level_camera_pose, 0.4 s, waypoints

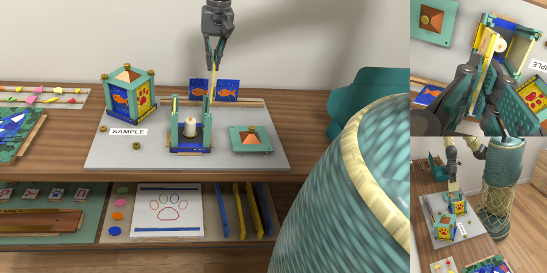R 46 361 774, -1 100 0, -100 -1 -6, 6. Camera 1512, 4 64 77, 100 -7 0
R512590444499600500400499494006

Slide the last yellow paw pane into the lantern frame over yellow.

R511615442499600499400499494000
